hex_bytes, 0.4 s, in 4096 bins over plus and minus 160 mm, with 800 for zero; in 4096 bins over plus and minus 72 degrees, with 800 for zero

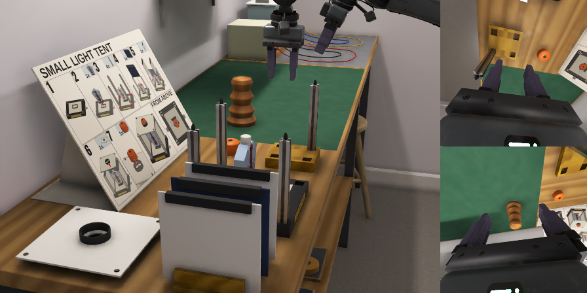R 293 338 1663, -36 93 10, -30 -1 -96, 94. L 154 364 1431, -1 100 1, -96 -1 29, 43. Base. Camera 606, 0 36 93, 100 1 0

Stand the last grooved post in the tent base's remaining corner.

8008008008008008000005EA4BB75B80080080089A800800800
